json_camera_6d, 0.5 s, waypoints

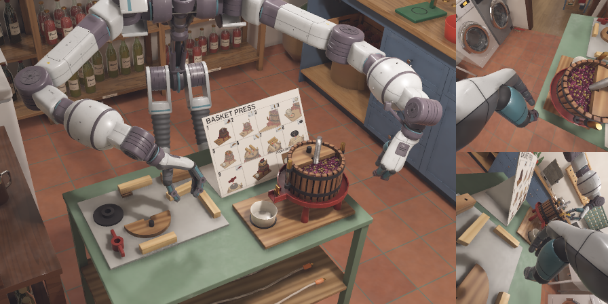R -139 135 1899, 18 91 38, 90 -30 31, 39, tips 21 28 153, 30 88 154, 6 87 155. L 490 50 1894, -18 35 92, 29 -87 39, 3, tips 21 -41 153, 24 -76 155, 9 -54 93. Base. Camera 1449, 3 -78 -62
{"right": {"position": [-0.139, 0.135, 1.899], "rotation": [-0.398, -0.287, 0.871, 0.900, -0.304, 0.311], "gripper": 0.039, "thumb": [0.021, 0.028, 0.153], "index": [0.030, 0.088, 0.154], "middle": [0.006, 0.087, 0.155]}, "left": {"position": [0.490, 0.050, 1.894], "rotation": [-0.939, -0.339, -0.050, 0.295, -0.874, 0.387], "gripper": 0.003, "thumb": [0.021, -0.041, 0.153], "index": [0.024, -0.076, 0.155], "middle": [0.009, -0.054, 0.093]}, "base": [0.000, 0.000, 0.000]}

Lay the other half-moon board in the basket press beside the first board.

{"right": {"position": [-0.258, 0.205, 1.937], "rotation": [-0.425, -0.571, 0.702, 0.905, -0.246, 0.348], "gripper": 0.039, "thumb": [0.021, 0.028, 0.153], "index": [0.030, 0.088, 0.154], "middle": [0.006, 0.087, 0.154]}, "left": {"position": [0.491, 0.051, 1.894], "rotation": [-0.939, -0.340, -0.051, 0.295, -0.874, 0.386], "gripper": 0.004, "thumb": [0.021, -0.041, 0.153], "index": [0.024, -0.076, 0.155], "middle": [0.009, -0.055, 0.092]}, "base": [0.000, 0.000, 0.000]}
